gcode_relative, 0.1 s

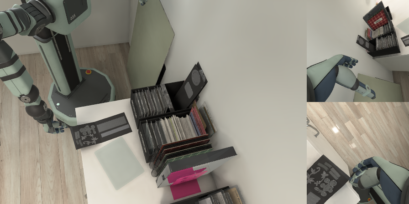R 360 -449 63, 47 51 -72, -49 -53 -69, 15, tips 13 25 104, 20 54 105, 5 53 105, -8 34 55. L 378 77 425, 0 0 -100, -100 0 0, 81, tips 13 10 103, 18 -89 104, 3 -89 105, -11 -90 102. Camera 797 -655 1031, -15 48 -86, 87 48 12

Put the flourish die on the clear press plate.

T1 G91 G1 X0.2 Y0.4 Z6.1 A-1.1 B1.1 C0.9 S15.0
T2 G91 G1 X0.3 Y0.3 Z-0.1
